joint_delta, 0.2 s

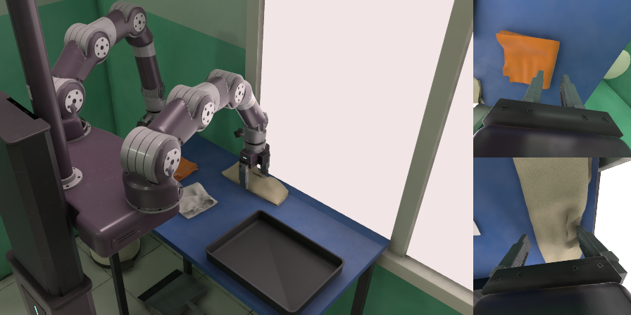R joints -15 76 10 57 -1 36 105, 557 -59 35, 2 -1 -100, 100 1 2, 92. L joints 14 52 19 98 18 12 -26, 426 263 67, 1 -6 -100, -10 99 -6, 35. Torso joints 812. Base. Camera -444 -913 1041, 60 56 -58, 69 -72 1

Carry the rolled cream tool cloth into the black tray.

R500506499494500500500500 B500500500
